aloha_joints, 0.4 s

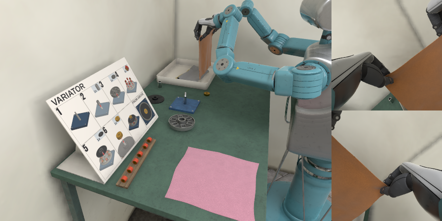R joints 94 21 -38 81 32 -79 21, 746 -171 274, 44 0 -90, 88 19 43, 0, tips 14 38 125, 22 49 125, 3 47 126. L joints 95 -1 -42 81 8 -97 52, 701 22 274, 44 -6 -90, -89 -17 -42, 0, tips 14 -37 125, 18 -50 125, 4 -47 125. Torso joints 159. Base. Camera -34 1073 565, 59 -63 -50, -73 -68 0
[1.655, -0.025, -0.734, 1.416, 0.131, -1.686, 0.901, 0.00, 0.014, -0.037, 0.125, 0.018, -0.050, 0.125, 0.004, -0.047, 0.125, 1.647, 0.370, -0.655, 1.413, 0.564, -1.376, 0.368, 0.00, 0.014, 0.038, 0.125, 0.022, 0.049, 0.125, 0.003, 0.047, 0.126, 0.159, 0.000, 0.000, 0.000]

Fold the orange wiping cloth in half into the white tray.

[1.667, -0.014, -0.767, 1.412, 0.163, -1.681, 0.932, 0.00, 0.017, -0.056, 0.118, 0.019, -0.037, 0.120, 0.004, -0.043, 0.123, 1.642, 0.377, -0.653, 1.417, 0.567, -1.387, 0.371, 0.00, 0.016, 0.057, 0.118, 0.020, 0.038, 0.121, 0.004, 0.042, 0.123, 0.159, 0.000, 0.000, 0.000]
